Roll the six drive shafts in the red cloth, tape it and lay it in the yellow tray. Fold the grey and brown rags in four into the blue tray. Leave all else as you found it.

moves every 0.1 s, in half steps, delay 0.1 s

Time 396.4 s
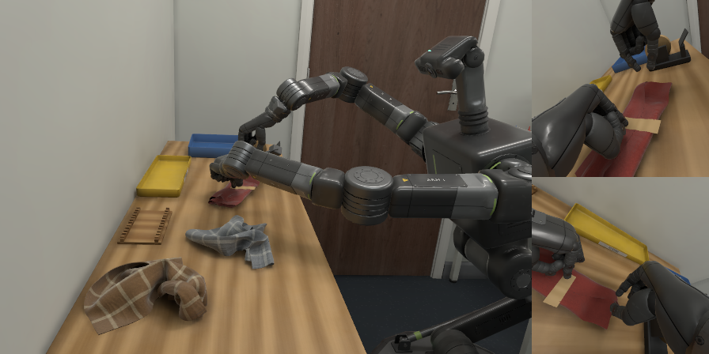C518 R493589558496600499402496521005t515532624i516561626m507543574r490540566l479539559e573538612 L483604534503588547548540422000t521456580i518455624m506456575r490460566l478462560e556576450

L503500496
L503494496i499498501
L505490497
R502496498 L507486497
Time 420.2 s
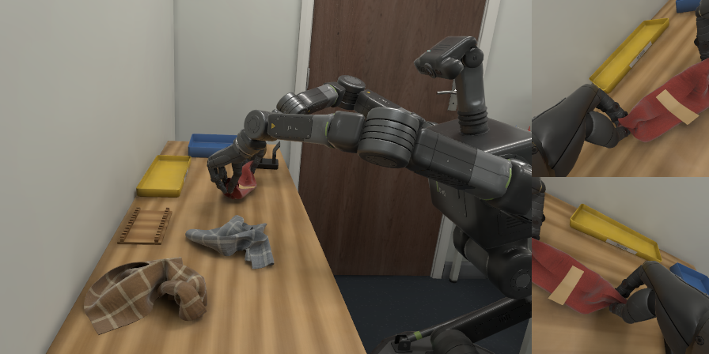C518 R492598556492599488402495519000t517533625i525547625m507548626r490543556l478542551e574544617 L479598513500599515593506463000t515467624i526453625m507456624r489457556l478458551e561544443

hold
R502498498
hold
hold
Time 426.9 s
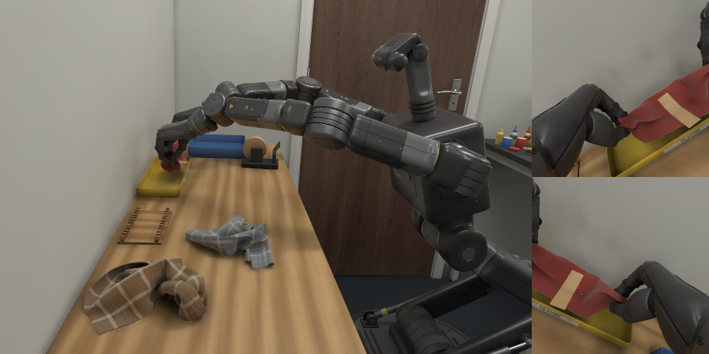C518 R434588580472595483405470492000t517532626i525547625m507548626r490543556l478542551e539549631 L435588535471595515595529496000t515467625i526453625m507456624r489457556l478458551e540547482

R476502496499496506500 L487504494501494506500e493528517
R485508495 L493510495501496504500e494524513
R492510497500498502500 L497510495e495524507
R501510496 L503510496e495522503
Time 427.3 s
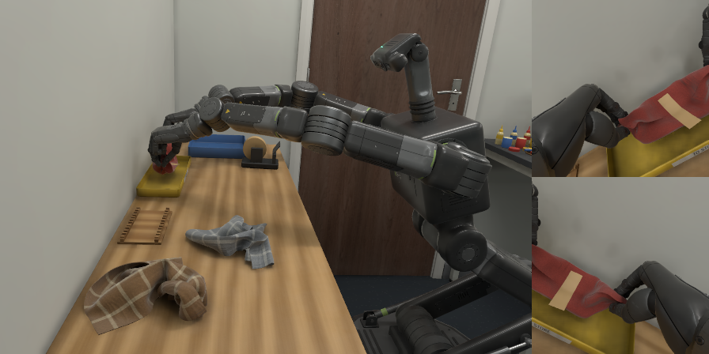C518 R428590579469593481406467489000t517532626i525547625m507548626r490543556l478542551e536552627 L431590533467593515594533501000t515467625i526453625m507456624r489457556l478458551e538551484

R505508497 L505510497e495520503
R504502499 L507502497e495514503
L507500497e495514505
hold
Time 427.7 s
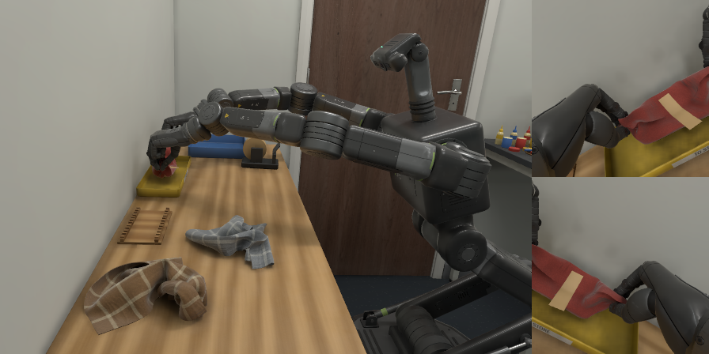C518 R427592578469593481407466488000t517532626i525547625m507548626r490543556l478542551e536553627 L430592533466593514594534501000t515467625i526453625m507456624r489457556l478458551e538554484

hold
hold
hold
hold
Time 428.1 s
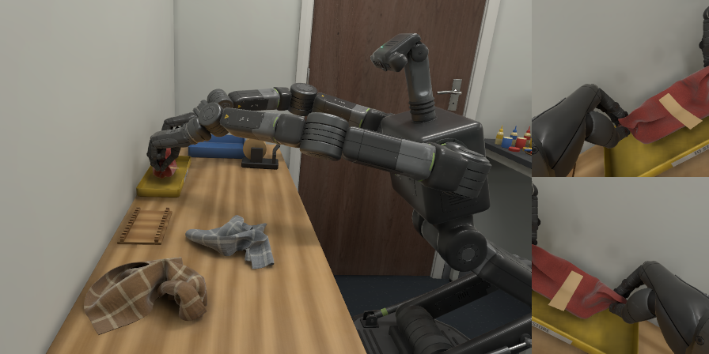C518 R427592578469593481406466488000t517532626i525547625m507548626r490543556l478542551e536554627 L430592533466593514594534501000t515467625i526453625m507456624r489457556l478458551e538554484

L507494497
hold
hold
hold
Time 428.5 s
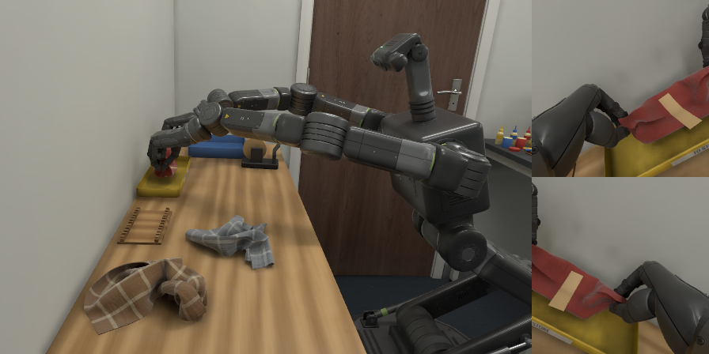C518 R427592578469593481407466488000t517532626i525547625m507548626r490543556l478542551e536554627 L431592533466593514594534501000t515467625i526453625m507456624r489457556l478458551e538554483

R505498497 L507498497
R507500497 L509502498
R507506497 L509506498e494518499
R508508499 L509508498500500498500e496522499
R508510499500500498500 L509510498e496522501
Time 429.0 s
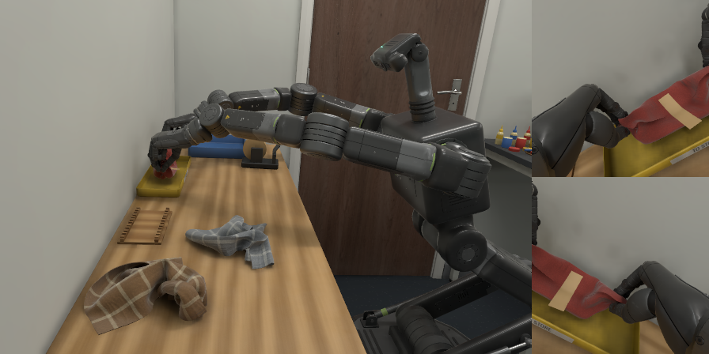C518 R428593578469593481407466488000t517532626i525547625m507548626r490543556l478542551e536554627 L431593533466593514594534501000t515467625i526453625m507456624r489457556l478458551e538555482

R508510499 L508510499e498518502
R508510499 L511510498e496518499
R508512499 L509510498500500498500e498518502
R506510499500500498500 L507508497
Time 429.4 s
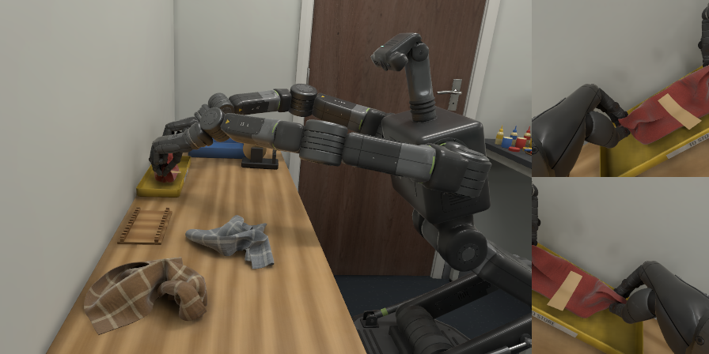C518 R429596578470593481406467488000t517532626i525547625m507548626r490543556l478542551e536555628 L432596533467593514594533501000t515467624i526453625m507456624r489457556l478458551e537558481

R504510499 L504510499500500498500
R502504498500500498500 L504506499
R504506499 L505504497500500498500
R504506499 L505504497
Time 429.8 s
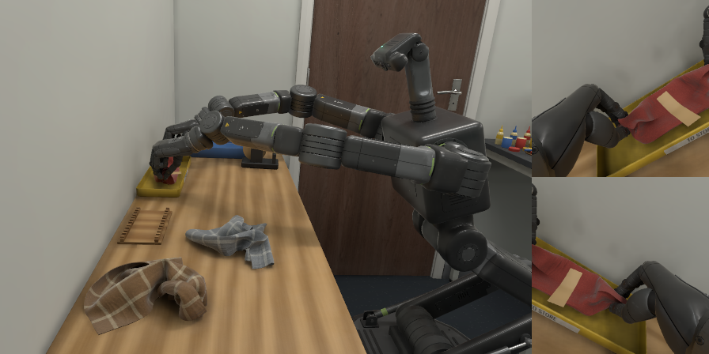C518 R429599579471594481406468488000t517532626i525547625m507548626r490543556l478542551e536556628 L432599533469594514595532501000t515467624i526453625m507456624r489457556l478458551e537559481

R502508500502500498500 L505506497498500498500
R502506500 L505508497e497520508
R504506501504498499500 L505508495498502500500e495524503
R504508501504500499500 L503510494496500499500e499522506
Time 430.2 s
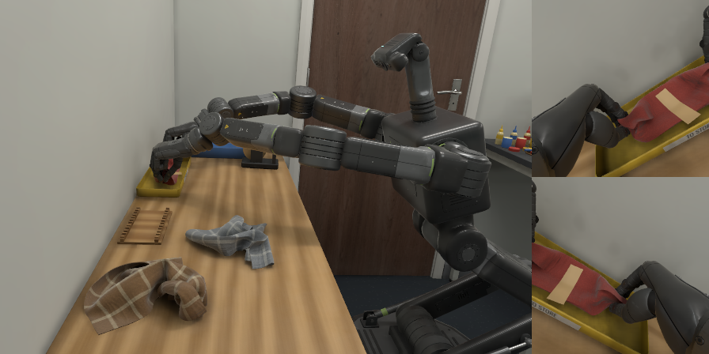C518 R429601579472594482406470488000t517532626i525547625m507548626r490543556l478542551e536556627 L432600533470594513595530501000t515467624i526454624m507456624r489457556l478458551e537561481

R502506500504500499500 L503506494496500499500e496516511
R502506500 L505506497e497516508
R502500500502500500500 L505502497498500500500
R504500499
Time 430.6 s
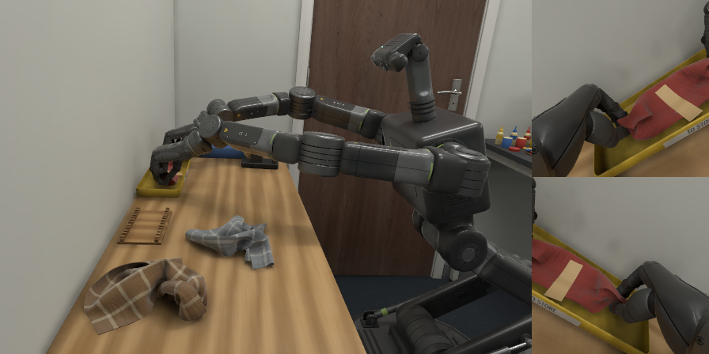C518 R429603580473595484405471487000t517532626i525547625m507548626r490543556l478542551e535557627 L432602532471595512596529500000t515467624i526453625m507456624r489457556l478458551e536564481

hold
hold
hold
Rt501529489i495491496m497489494r500500501 L502500498t503475490i495508496m498506495r500501501l500500501
Rt500515494i499503500m499501497r500500503l500499501 Lt502487495i497499499m500495499r501502503l501502504
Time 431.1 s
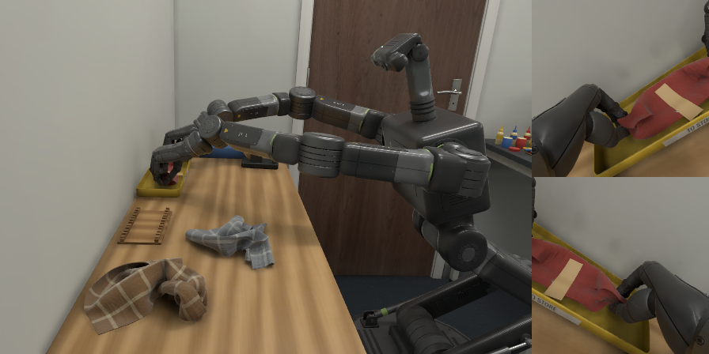C518 R429603580473595485405471487000t517532626i525547625m507548626r490543556l478542551e535557627 L433603532471595511596529500000t515467624i526453625m507456624r489457556l478458551e536564481

Rt499500498i500514501m499514499r500498508l501498506 Lt500502499i498485501m500484501r500501505l501502506
Rt499494499i501518501m499517500r500499506l500498505 Lt500508500i499482501m499479502r500502506l501502507
Rt499490500i500518499m499518500 Lt500512501i500482500m499480501r500501504l500501503
Rt499492501i499511499m499509501r500500502l500500502 Lt500508501i499490500m499490501r500500502l500500502
